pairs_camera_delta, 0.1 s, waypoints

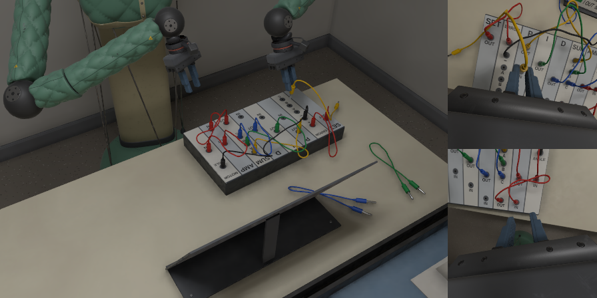R -98 -198 1504, 29 83 49, -62 55 -57, 29. L 218 -205 1560, 25 89 39, -82 40 -40, 13. Camera 1938, 0 -72 -70

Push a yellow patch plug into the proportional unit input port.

R: position x=+0 y=-1 z=+0 rotation rx=+0.0 ry=+0.0 rz=+0.0 | L: position x=-18 y=+33 z=+45 rotation rx=-5.1 ry=+3.2 rz=-1.7 grip=-13
